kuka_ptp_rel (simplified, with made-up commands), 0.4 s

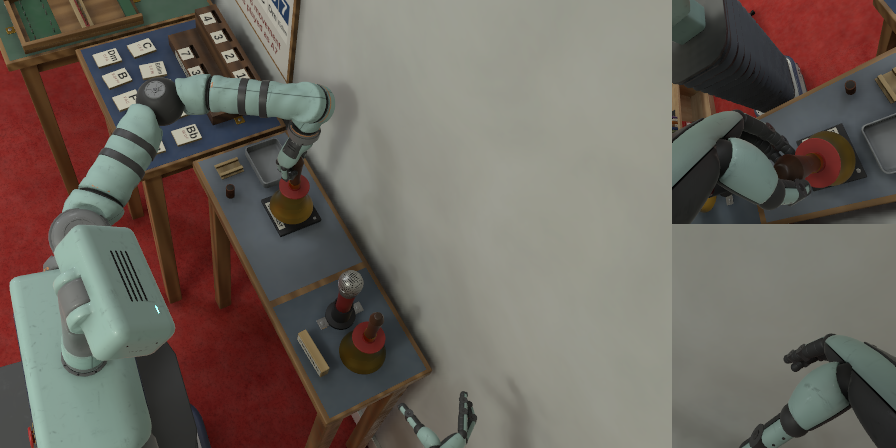R joints 42 87 -9 110 -84 39 -123, 543 -250 372, 20 93 -31, 98 -20 6, 81, tips 13 -10 103, 18 89 104, 3 90 105. L joints 96 74 -74 80 153 -125 -78, 542 355 206, 40 22 -89, 77 44 46, 26, tips 14 -21 104, 18 -59 105, 3 -59 105. Torso joints 205. Base. Camera 167 -432 1416, 28 44 -85, 92 -36 12

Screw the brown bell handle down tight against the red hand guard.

L: PTP_REL {A1 -6.72, A2 0.21, A3 10.57, A4 3.57, A5 -0.93, A6 -14.33, A7 -39.63}
L: GRIP(11.1)
L: SET_thumb({thumb_x -1.9, thumb_y 1.9, thumb_z 1.0})
L: SET_middle({middle_x 0.5, middle_y 0.4, middle_z 1.0})
